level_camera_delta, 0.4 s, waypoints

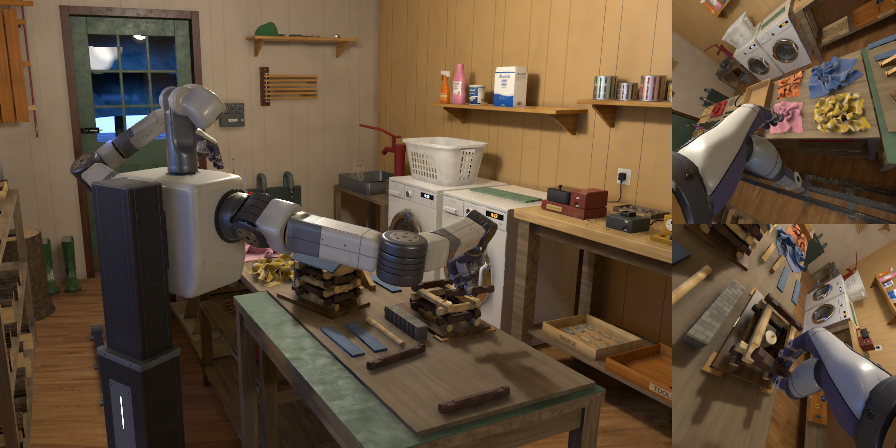R 341 542 1532, 22 97 7, -27 0 96, 13, tips 15 32 124, 23 60 125, 6 60 125, -10 42 56, -22 42 51. L -428 284 2013, 0 100 0, -58 0 -82, 96, tips 15 12 123, 21 -106 124, 4 -106 125, -13 -107 122, -28 -104 102. Base. Camera 685, 0 23 97, 100 0 0

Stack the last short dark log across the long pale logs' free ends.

R478511521500482500487t502515495i500493498m499493497r500499501l501500501 L500500500 B500500500
